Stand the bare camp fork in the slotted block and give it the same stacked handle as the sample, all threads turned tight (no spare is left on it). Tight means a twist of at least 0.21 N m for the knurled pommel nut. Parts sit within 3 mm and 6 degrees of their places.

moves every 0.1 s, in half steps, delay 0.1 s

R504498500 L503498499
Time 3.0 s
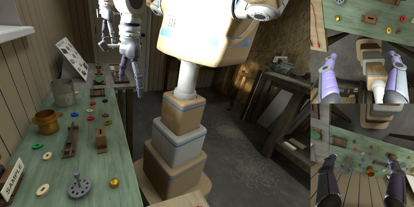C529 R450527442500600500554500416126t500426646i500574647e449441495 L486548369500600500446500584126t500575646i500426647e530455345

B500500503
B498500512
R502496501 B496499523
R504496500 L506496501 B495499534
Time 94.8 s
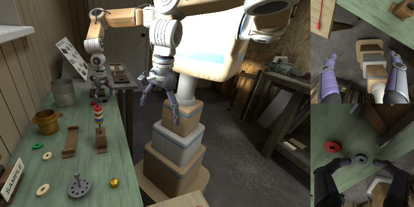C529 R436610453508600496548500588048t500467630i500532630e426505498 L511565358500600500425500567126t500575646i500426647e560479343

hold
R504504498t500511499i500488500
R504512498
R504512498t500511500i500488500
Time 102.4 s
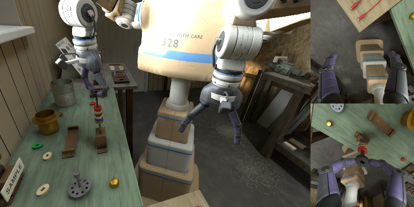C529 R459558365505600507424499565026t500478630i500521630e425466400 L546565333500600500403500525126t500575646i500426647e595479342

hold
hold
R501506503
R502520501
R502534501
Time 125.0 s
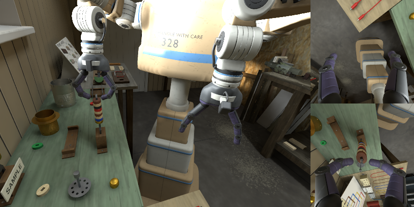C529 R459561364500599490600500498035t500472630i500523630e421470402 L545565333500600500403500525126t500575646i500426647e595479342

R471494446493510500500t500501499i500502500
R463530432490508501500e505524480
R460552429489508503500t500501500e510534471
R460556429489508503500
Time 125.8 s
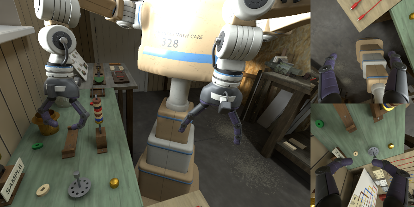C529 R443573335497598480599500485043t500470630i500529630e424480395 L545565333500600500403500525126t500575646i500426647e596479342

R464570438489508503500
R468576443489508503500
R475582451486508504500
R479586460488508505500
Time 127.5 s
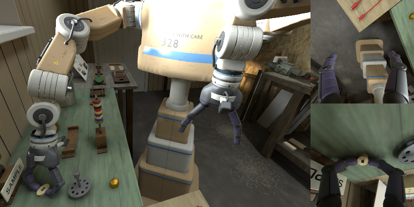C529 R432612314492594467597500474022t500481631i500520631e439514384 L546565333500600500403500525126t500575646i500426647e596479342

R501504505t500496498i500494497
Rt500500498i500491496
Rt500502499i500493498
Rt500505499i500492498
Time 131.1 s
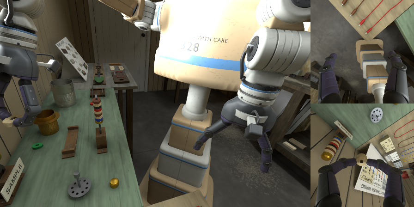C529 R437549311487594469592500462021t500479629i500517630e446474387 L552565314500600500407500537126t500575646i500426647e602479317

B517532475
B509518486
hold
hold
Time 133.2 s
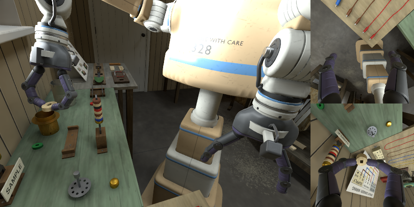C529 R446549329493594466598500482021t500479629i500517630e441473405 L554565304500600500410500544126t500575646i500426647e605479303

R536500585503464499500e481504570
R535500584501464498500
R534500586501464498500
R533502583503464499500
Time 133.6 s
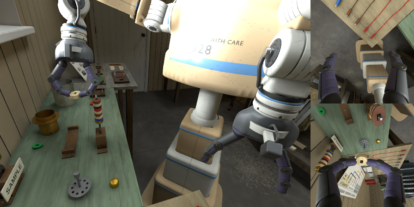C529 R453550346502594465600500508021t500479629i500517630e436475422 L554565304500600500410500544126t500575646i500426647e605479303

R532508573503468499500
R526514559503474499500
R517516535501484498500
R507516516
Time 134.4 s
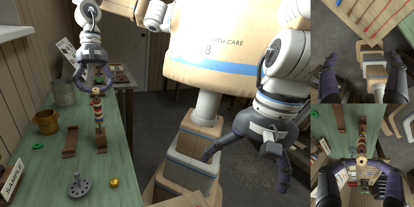C529 R459555363511594468594500533021t500479629i500517630e434482436 L554565304500600500410500544126t500575646i500426647e605479303

R503496502
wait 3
R503502499
R503508499
R502512501
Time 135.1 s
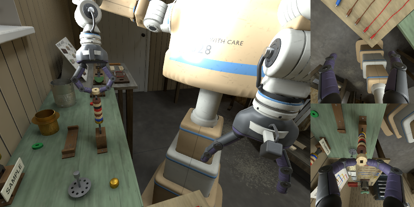C529 R459556363511594468594500533021t500479629i500517630e434482436 L554565304500600500410500544126t500575646i500426647e605479303

R502512501
R503508502
hold
hold
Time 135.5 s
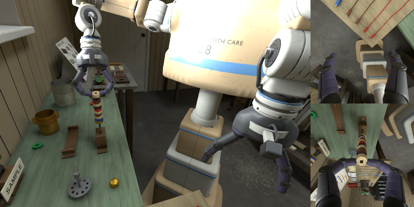C529 R459558363511594468594500533021t500479629i500517630e433483435 L554565304500600500410500544126t500575646i500426647e605479303

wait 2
R502504501
R502510501
R502512501
R503510502
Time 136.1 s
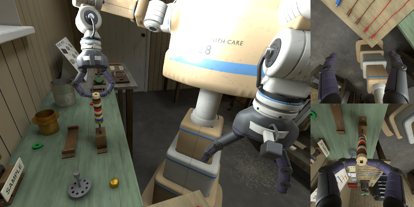C529 R459560363511594468594500533021t500479629i500517630e433484435 L554565304500600500410500544126t500575646i500426647e605479303

R503506502
hold
hold
Rt500504499i500493497
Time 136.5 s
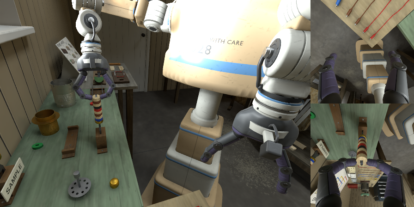C529 R459561363511594468594500533021t500479629i500517630e433485435 L554565304500600500410500544126t500575646i500426647e605479303

Rt500501499i500498499
R503496499502500501500t500499500i500501500
R503494499t500497500i500503500
R504478500502494501500t500495501i500505500
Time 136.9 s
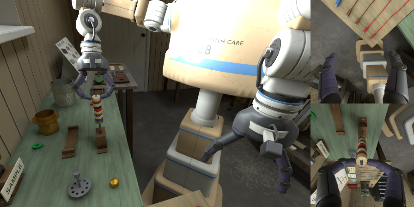C529 R459561363511594469594500533023t500478629i500518630e433485435 L554565304500600500410500544126t500575646i500426647e605479303

R505464499500486500500t500488502i500514500e504480498
R511466488502478501500t500492501i500511500
R517482475505470503500
R522512462509466505500
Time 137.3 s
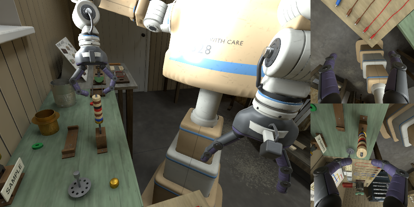C529 R460556362513594470591500542043t500468631i500528631e434481433 L554565304500600500410500544126t500575646i500426647e605479303

R526540455510464506500t500501499
R528556451509464508500
R529560450508466507500
R531560451507466508500
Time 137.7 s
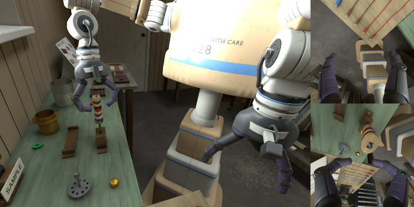C529 R465565352516597483575500566045t500469630i500531630e436479415 L554565304500600500410500544126t500575646i500426647e604479303

R531560451506464510500
R531562451506464510500e544520403
R529562450504464509500e550526409
R529562450503464511500e557528413
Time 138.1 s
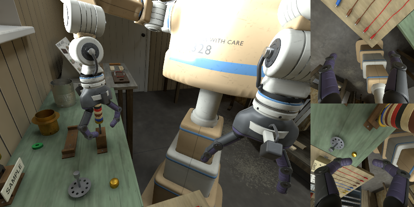C529 R471579341513599492555499583045t500469630i500531630e443483394 L554565304500600500410500544126t500575646i500426647e604479303

R529562450503464511500e564536417
R529562450502466513500
R528566451502466513500
R525568457502466513500e573564441
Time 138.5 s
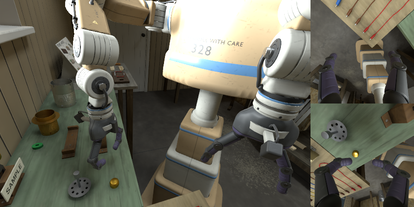C529 R477593330507600498531499595045t500469630i500531630e456490377 L554565304500600500410500544126t500575646i500426647e605479303

R522568462500470512500e568574454
R514554476498480508500e548560472
R509536489497488505500e531542483
R502516497
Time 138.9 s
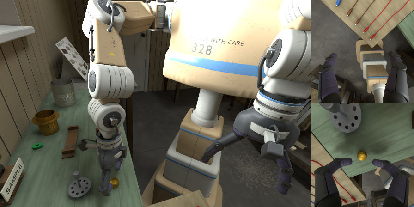C529 R481606323501600501513499599045t500469630i500531630e470503367 L554565304500600500410500544126t500575646i500426647e604479303

hold
R499498502499500502500
hold
hold
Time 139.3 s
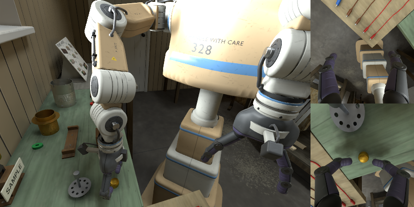C529 R481608322500600500511500599045t500469630i500531630e471505367 L554565304500600500410500544126t500575646i500426647e605479303

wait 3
R500496504
hold
R500496504
hold
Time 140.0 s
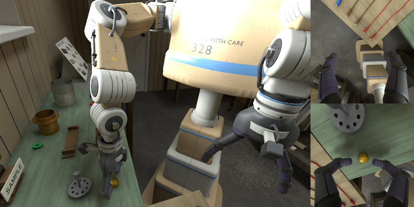C529 R480608323500600500511500599045t500469630i500531630e471505367 L554565304500600500410500544126t500575646i500426647e604479303

hold
R502512504t500508500i500494500
R503526506t500514500i500488500
R503526506i500488500
R501514503t500508500i500488500
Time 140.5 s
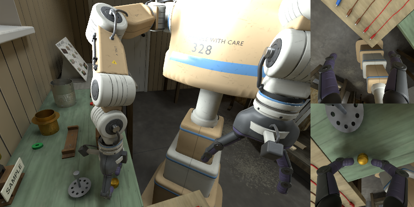C529 R481611323500600500512500599033t500476630i500526631e472507367 L554565304500600500410500544126t500575646i500426647e604479303

Rt500494500i500500499
Rt500496499i500497498
Rt500500498i500494496
Ri500493497
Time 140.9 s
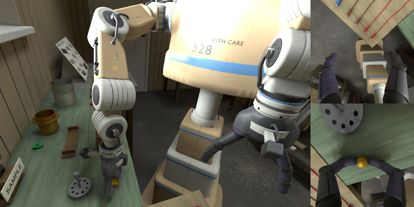C529 R480613323500600500512500599027t500477630i500520630e472509367 L554565304500600500410500544126t500575646i500426647e604479303

Rt500506498i500491497
hold
hold
Rt500506498i500492497
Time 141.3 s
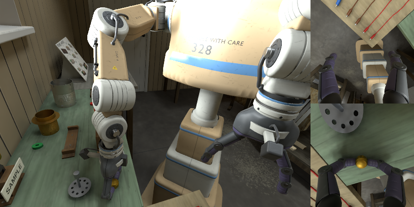C529 R480613323500600500512500599022t500479629i500518629e472509367 L554565304500600500410500544126t500575646i500426647e604479303

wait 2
R500480507500492500500
R498460512500484500500
R492436518500474500500
R489420524500466500500
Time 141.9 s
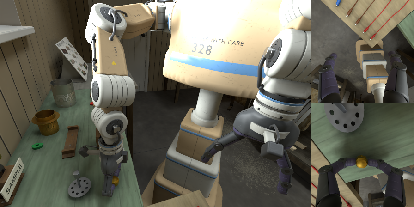C529 R480609324500600500506500600022t500479629i500518630e470505367 L554565304500600500410500544126t500575646i500426647e605479303

R490414526501464498500
R490412526503462499500
R491412525503462499500
R488410525500462500500
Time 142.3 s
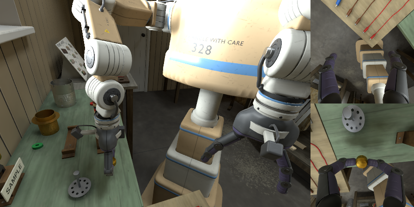C529 R478593329500600499481501598022t500479629i500518630e462491372 L554565304500600500410500544126t500575646i500426647e605479303

R487414527500462500500
R486418529502462501500
R485424535503462499500
R482432540503462499500
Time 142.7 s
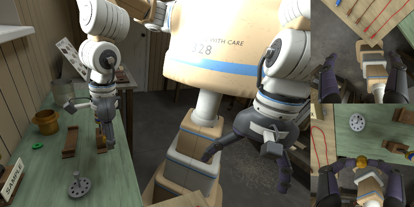C529 R475575334500600499454501589022t500479629i500518630e457477379 L554565304500600500410500544126t500575646i500426647e605479303

R478440547503464499500
R474446554500462500500
R472454560500462500500e469476558
R470460564503464499500e464492558
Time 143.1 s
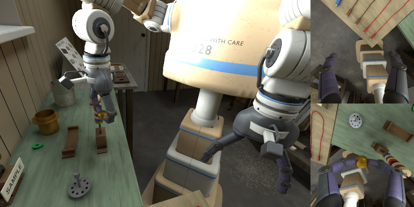C529 R470562343500600499431501573022t500479629i500518630e452467390 L554565304500600500410500544126t500575646i500426647e604479303

R468462564503464499500e468494560
R468464564502462501500
R470474564502464501500
R474484557502468501500
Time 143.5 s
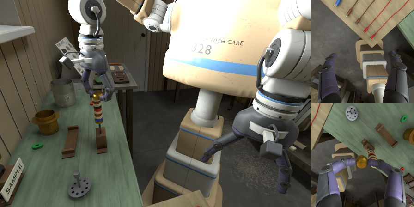C529 R462555357500600499414500551022t500479629i500518630e445465404 L554565304500600500410500544126t500575646i500426647e604479303

R484500537502480501500
R494510515500484500500
R501508503500456500500
R503500499502420501500
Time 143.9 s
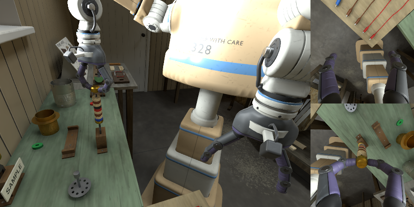C529 R458554365500600499407500537022t500479629i500518630e441465413 L554565304500600500410500544126t500575646i500426647e604479303

R504498500502402501500e506494490
R504496500500404500500
R504496500500438500500
R502496501500476500500
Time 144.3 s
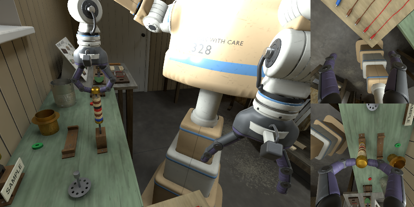C529 R458555364500600500402500481022t500479629i500518630e442465412 L554565304500600500410500544126t500575646i500426647e604479303

hold
hold
hold
hold
hold
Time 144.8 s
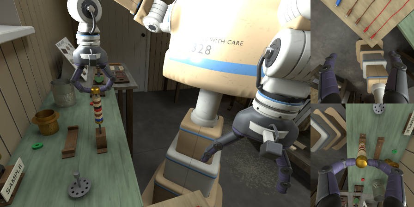C529 R458555364500600500407500463022t500479629i500518630e442465412 L554565304500600500410500544126t500575646i500426647e604479303

hold
R504496500
hold
R505496499
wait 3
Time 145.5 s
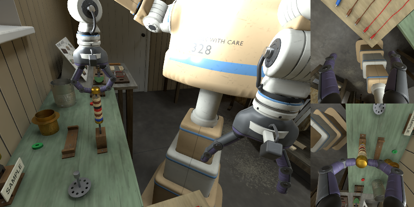C529 R459555364500600500407500463022t500479629i500518630e442465411 L554565304500600500410500544126t500575646i500426647e604479303

R502500504
R502504504
R502508504
R502508501
R502506501
